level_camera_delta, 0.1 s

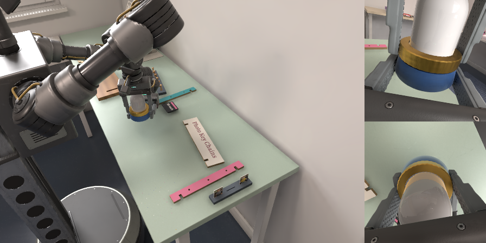R -199 564 791, 0 100 0, -100 0 -9, 75. L -200 597 789, -8 0 -100, -100 0 8, 79. Camera 710, -4 63 78, 100 6 0

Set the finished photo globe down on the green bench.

R501500500500502499494 L500500500499498500521
